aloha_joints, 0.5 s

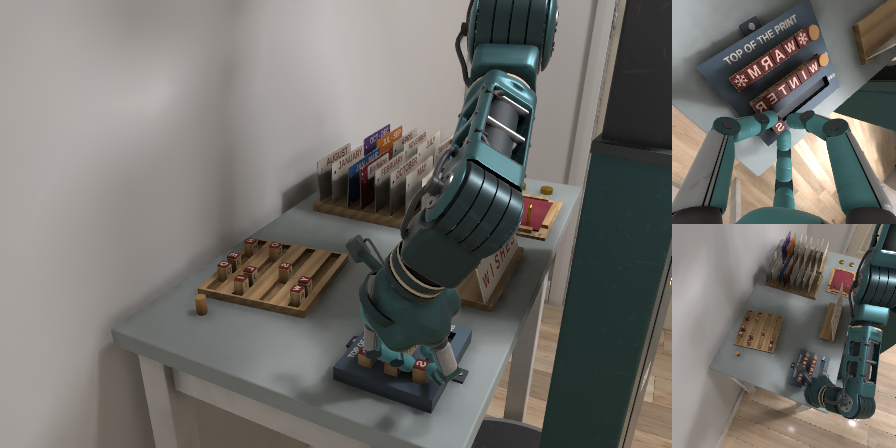R joints -108 31 41 -33 -82 -111, 16 363 46, 6 -43 -90, -80 -56 22, 14, tips 0 -18 152, 11 6 151, -14 8 152. Torso joints 825. Base. Camera -238 854 472, 55 -72 -43, -80 -60 -1
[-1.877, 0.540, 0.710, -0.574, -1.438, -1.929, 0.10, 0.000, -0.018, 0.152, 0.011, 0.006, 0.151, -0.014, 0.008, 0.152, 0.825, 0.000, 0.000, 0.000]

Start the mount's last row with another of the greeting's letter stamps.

[-1.876, 0.555, 0.672, -0.576, -1.417, -1.917, 0.00, 0.000, -0.015, 0.151, 0.011, 0.006, 0.150, -0.010, 0.005, 0.151, 0.825, 0.000, 0.000, 0.000]
